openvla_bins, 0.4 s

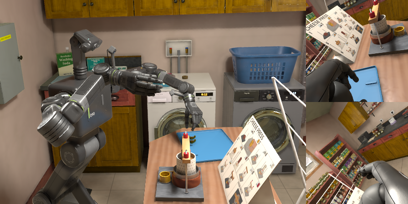R 13 -83 1324, 98 6 19, 17 28 -95, 96, tips 15 -12 123, 21 106 124, 4 106 125, -13 107 122, -28 104 102. L 197 135 1881, -11 99 13, -45 -17 88, 26, tips 15 -19 124, 15 -75 125, 7 -44 74, -10 -40 66, -21 -39 60. Base. Camera 874, -3 -95 -32

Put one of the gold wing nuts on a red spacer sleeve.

128 128 128 128 128 128 255 128 128 128 128 128 128 128 128 128 128 128 128 128 128 128 140 136 194 149 182 123 67 128 128 128 128 128 128 128 128 128 128 128 128 128 128 128 128 128 128
